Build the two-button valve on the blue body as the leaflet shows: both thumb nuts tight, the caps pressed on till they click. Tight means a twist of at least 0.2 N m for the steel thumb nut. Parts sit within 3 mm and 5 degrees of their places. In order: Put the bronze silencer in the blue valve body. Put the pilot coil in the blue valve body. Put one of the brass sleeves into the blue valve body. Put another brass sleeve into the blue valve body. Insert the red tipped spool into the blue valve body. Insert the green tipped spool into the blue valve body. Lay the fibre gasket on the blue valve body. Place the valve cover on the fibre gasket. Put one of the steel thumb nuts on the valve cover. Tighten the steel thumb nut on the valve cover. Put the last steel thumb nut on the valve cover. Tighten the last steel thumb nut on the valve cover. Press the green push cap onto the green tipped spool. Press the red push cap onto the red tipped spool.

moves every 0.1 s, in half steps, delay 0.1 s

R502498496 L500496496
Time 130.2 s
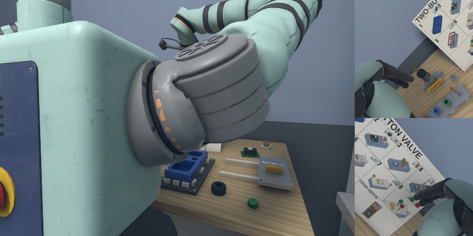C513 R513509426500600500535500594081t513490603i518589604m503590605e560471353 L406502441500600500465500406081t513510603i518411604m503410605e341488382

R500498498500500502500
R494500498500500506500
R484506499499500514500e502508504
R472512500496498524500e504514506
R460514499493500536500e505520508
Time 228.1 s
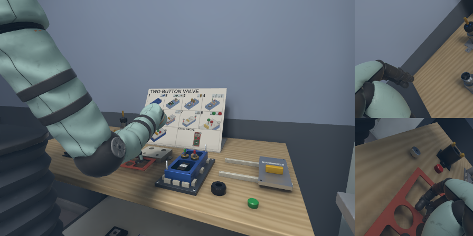C513 R456577411500600500406500535023t513514591i514563592m505537557e464537334 L340502473500600500460500408081t513510603i518411604m503410605e267462413

R506402498500478502500e552468524
R518418495500470502500e554462528
R532440494500464502500i501492497m500501498e556458528
R543466491498464502500e548460525
R549488489498464500500
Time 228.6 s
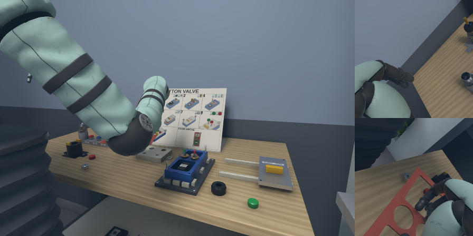C513 R459556410500600501401500511024t513514591i514563591m505537554e478528340 L340502473500600500460500408081t513510603i518411604m503410605e267462414

R551496490500462500500
R551498490500462500500
R551498492500464500500
R551496492500464500500e533456520
R551496490500462500500e537448521
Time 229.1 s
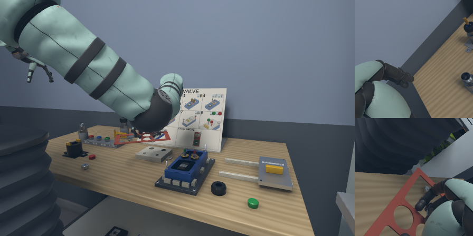C513 R473555408500600500403500476024t513514591i514563591m505538553e487518345 L340502473500600500460500408081t513510603i518411604m503410605e267462413

R551498490500462498500e533448520
R549498491500464498500e527450522
R549496489500464500500e521454521
R551496490500464500500e517456521
R551496490500464498500e512460523
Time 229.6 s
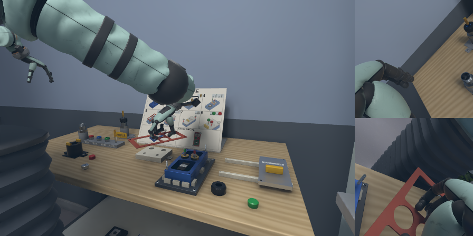C513 R488555406499600500418499443024t513514591i513563592m505538553e496505351 L340502473500600500460500408081t513510603i518411604m503410605e267462413

R549496489500464498500e508464523
R549496491500464500500e504466522
R549498491500462500500e501470520
R547498491502464498500e503476520
R541502491502470498500e499486514
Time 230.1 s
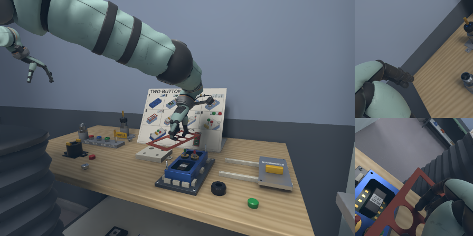C513 R502555404499600500443499418024t513514591i513563592m505538553e498495357 L340502473500600500460500408081t513510603i518411604m503410605e267462413

R533510492500476498500e493500512
R521518493500484498500
R510524497500492500500
R504524498
R500522498500498498500
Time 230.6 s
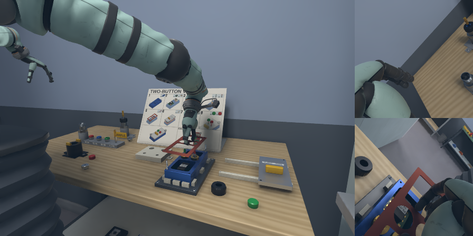C513 R510559402499600500461500408024t513514591i513563592m505538553e496495360 L340502473500600500460500408081t513510603i518411604m503410605e267462413

R498512498
hold
R500498496
hold
hold
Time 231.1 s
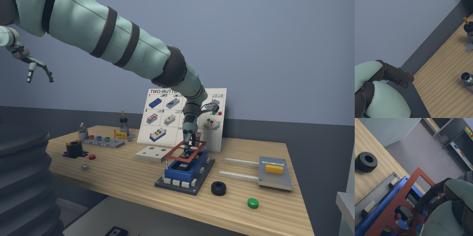C513 R510563402500600500461500408024t513514591i513563591m505538553e495497360 L340502473500600500460500408081t513510603i518411604m503410605e267462413

R500498498502500502500
R500498496504500504500
R500498494504500504500
R502496494504500504500
hold
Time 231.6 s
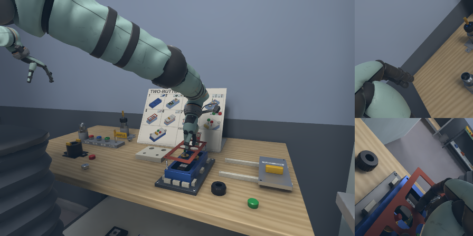C513 R510563402498600502461501408024t513514591i513563591m505538553e495498359 L340502473500600500460500408081t513510603i518411604m503410605e267462413

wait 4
R498498498
hold
R498496498
hold
hold
R500498498498500498500
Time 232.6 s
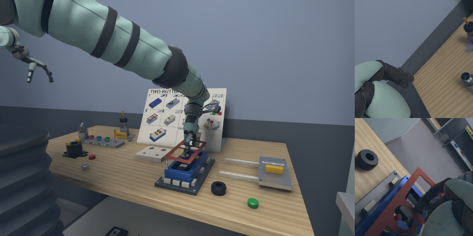C513 R510563402497600503461501408024t513514591i513563591m505538553e495498359 L340502473500600500460500408081t513510603i518411604m503410605e267462413

R500496498498500496500
R500496498498500494500
R500496498498500494500
R498496498498500494500
hold
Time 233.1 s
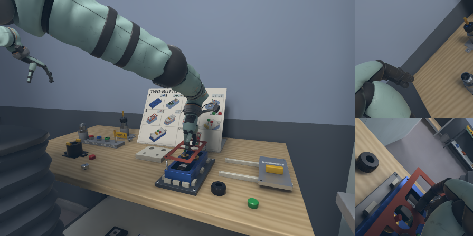C513 R510563402500600501462501408024t513514591i513563591m505538553e495497359 L340502473500600500460500408081t513510603i518411604m503410605e267462413

R500498498498500498500
hold
hold
hold
R500500496
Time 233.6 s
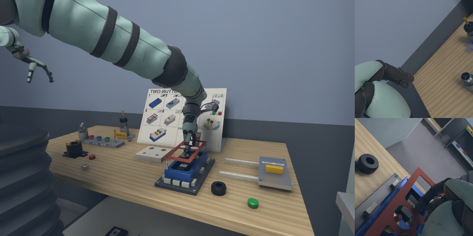C513 R510563402503600500461501408024t513514591i513563591m505538553e495497360 L340502473500600500460500408081t513510603i518411604m503410605e267462413

R500504496502502500500
R500508496
R500508496
R500508498
R498508500
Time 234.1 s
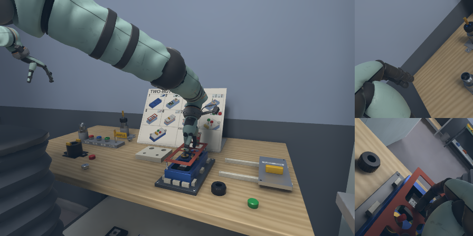C513 R511565402503600500461501408024t513514591i513563591m505538553e494499360 L340502473500600500460500408081t513510603i518411604m503410605e267462413

hold
hold
R500496496
hold
R500498498
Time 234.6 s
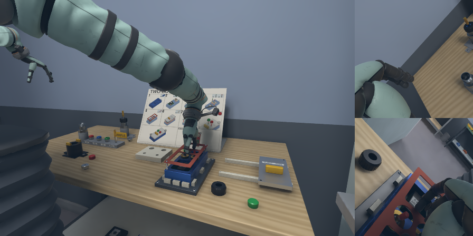C513 R510566402503600500461501408024t513514591i513563591m505538553e493499360 L340502473500600500460500408081t513510603i518411604m503410605e267462413

R500508498
R500518498
R498520498
R498518498
R500510496
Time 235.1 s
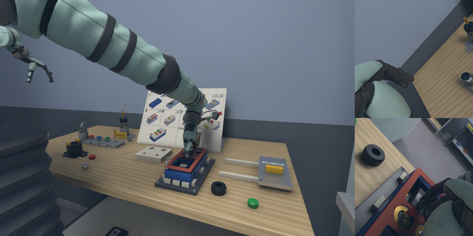C513 R510571402502600500461501408024t513514591i513563591m505538553e491501362 L340502473500600500460500408081t513510603i518411604m503410605e267462413

hold
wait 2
Rt500504499i501496499
Rt500501500i500499500
Rt500499500i500501500
Rt499498500i499502500
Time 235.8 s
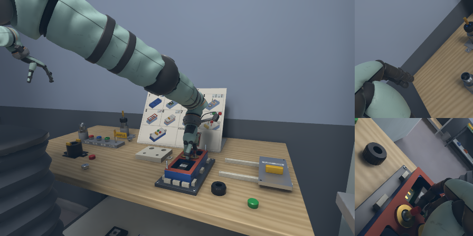C513 R511572402503600500461501408024t513514591i514563592m505538553e490502363 L340502473500600500460500408081t513510603i518411604m503410605e267462413

Rt499497500i499503500
Rt499496500i499505500m500499504
Rt500497500m500499506
Rm500499506
Rm500500505
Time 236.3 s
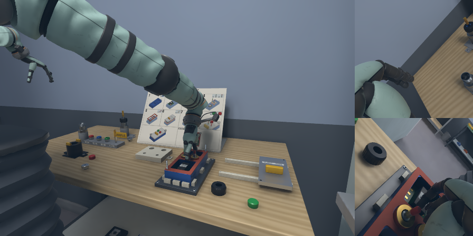C513 R511572402503600500461501408030t512510591i513568592m505537556e490502363 L340502473500600500460500408081t513510603i518411604m503410605e267462413

hold
R498490498m500500502
R498478498
R500466498m500500501
R500456498
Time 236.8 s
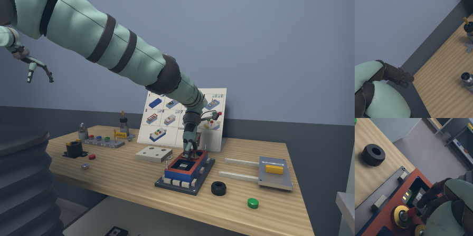C513 R510570402503600500461502408031t512509591i513569592m505536562e492501362 L340502473500600500460500408081t513510603i518411604m503410605e267462413

R500448498500500504500
R500440498
R500444498500500504500
R500458496e516464499
R500474496
